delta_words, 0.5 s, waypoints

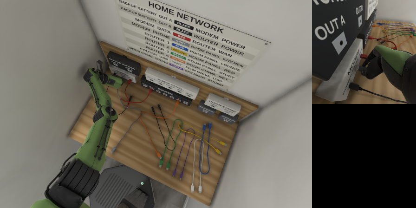R -227 1191 552, 13 86 49, 89 12 -45, 1, tips 12 37 123, 15 61 125, 7 45 62, -10 43 55. Base. Camera 2063, -1 95 31, 100 1 0

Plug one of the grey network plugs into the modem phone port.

R right 3 up 3 away 9 tipaway 1 close 1t508533482i507465481m500500500r500499500 B500500500
